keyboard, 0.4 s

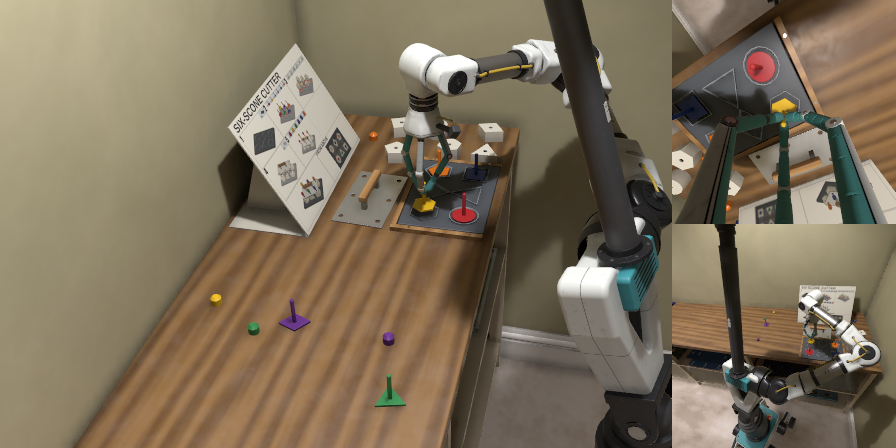R 120 996 1472, 0 100 0, -97 0 -25, 4, tips 0 -8 200, 6 4 200, -9 5 199. Base. Camera 1074, -4 59 81, 100 7 0

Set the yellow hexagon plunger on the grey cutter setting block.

> f3 s2 k2 q2 l1 x4
